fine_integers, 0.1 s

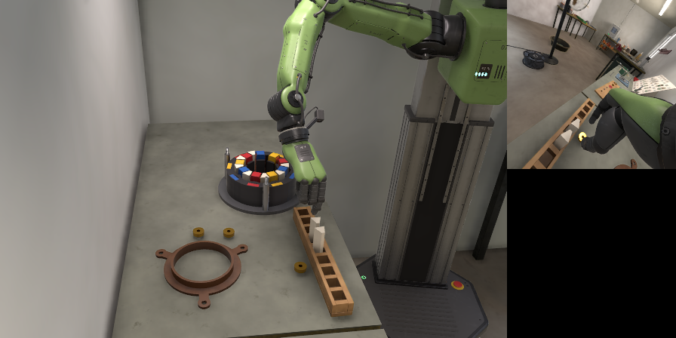R 521 -458 142, 3 2 -100, 89 45 4, 16, tips 15 25 125, 16 69 125, 6 43 74, -10 40 66. Base. Camera 1383 -504 725, -86 -8 -50, -10 99 2
52128,-45829,14213,16430,26602,532,1622,1473,2459,12474,1555,6858,12534,637,4305,7359,-1014,4032,6591,0,0,0

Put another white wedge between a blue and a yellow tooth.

52435,-45373,14392,16558,26545,475,1522,1473,2559,12474,1544,6824,12531,633,4316,7382,-1011,4032,6600,-10,0,3
